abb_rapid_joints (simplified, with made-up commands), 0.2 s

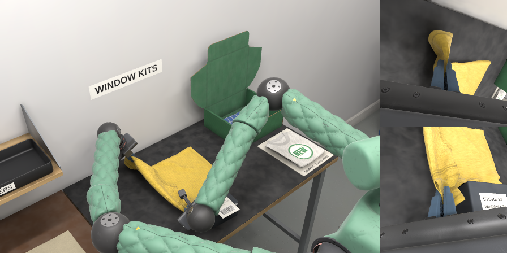R joints 106 -3 -114 111 61 -100 -77, 639 190 71, 72 -31 -62, 2 -89 46, 3. L joints 89 36 -92 68 110 -69 -152, 1001 197 81, 9 -45 -89, -3 -89 45, 3. Torso joints 555. Base. Camera -201 833 1223, 63 -50 -59, -63 -78 -2
T_ROB_R: MoveAbsJ [106.2,-3.3,-113.7,111.5,61.1,-100.1,-76.6], v10, fine, tool0;
T_ROB_R: g_MoveTo 2.7;
T_ROB_L: MoveAbsJ [89.1,35.6,-91.6,68.4,110.4,-69.0,-151.9], v10, fine, tool0;
T_ROB_L: g_MoveTo 2.7;
Set_torso [555.0];
Set_base [0.0,0.0,0.0];

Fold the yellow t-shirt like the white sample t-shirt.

T_ROB_R: MoveAbsJ [105.5,-4.7,-113.9,109.7,61.8,-100.5,-77.1], v80, fine, tool0;
T_ROB_R: g_MoveTo 0.0;
T_ROB_L: MoveAbsJ [87.9,36.2,-90.8,68.0,110.9,-68.5,-153.3], v80, fine, tool0;
T_ROB_L: g_MoveTo 0.0;
Set_base [-0.1,0.0,0.0];
